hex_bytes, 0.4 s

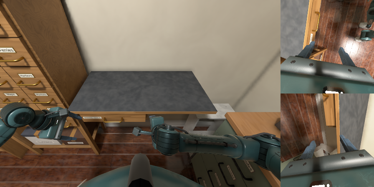R 59 474 290, -9 74 66, -10 -67 74, 80. L -288 454 274, 34 89 32, -1 34 -94, 80. Base. Head 0 42. Camera 1380, 0 67 74, 100 0 0

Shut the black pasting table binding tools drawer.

done
